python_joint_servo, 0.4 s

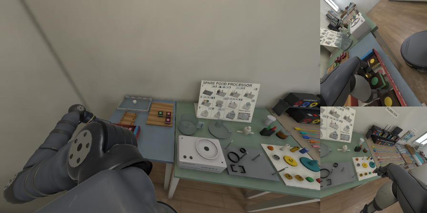R joints 82 41 -59 113 -121 100 -120, 541 -155 352, 0 0 -100, 100 0 0, 96, tips 15 -12 123, 21 106 124, 4 106 125, -13 107 122, -28 104 102. L joints -55 23 75 97 95 -99 -96, 52 558 83, 0 0 -100, -73 69 0, 22, tips 15 -21 125, 15 -72 126, 7 -44 68, -10 -41 61, -22 -40 56. Torso joints 761. Base. Head 54 41. Camera 99 68 660, 44 61 -66, 81 -59 0
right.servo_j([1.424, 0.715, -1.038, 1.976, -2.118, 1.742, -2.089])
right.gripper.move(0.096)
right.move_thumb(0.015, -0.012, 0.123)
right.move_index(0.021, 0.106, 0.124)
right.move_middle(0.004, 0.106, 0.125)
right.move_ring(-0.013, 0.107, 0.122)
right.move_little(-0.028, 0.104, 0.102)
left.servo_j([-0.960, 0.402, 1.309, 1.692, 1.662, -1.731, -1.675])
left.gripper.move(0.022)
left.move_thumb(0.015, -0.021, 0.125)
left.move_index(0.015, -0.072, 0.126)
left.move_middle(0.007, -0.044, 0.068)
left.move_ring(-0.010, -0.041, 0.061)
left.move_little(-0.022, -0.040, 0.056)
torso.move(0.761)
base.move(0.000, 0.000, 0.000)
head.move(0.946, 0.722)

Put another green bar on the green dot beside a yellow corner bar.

left.servo_j([-0.946, 0.405, 1.286, 1.636, 1.641, -1.718, -1.727])
left.gripper.move(0.007)
left.move_thumb(0.015, -0.026, 0.123)
left.move_index(0.016, -0.068, 0.125)
left.move_little(-0.021, -0.040, 0.055)
head.move(0.945, 0.722)
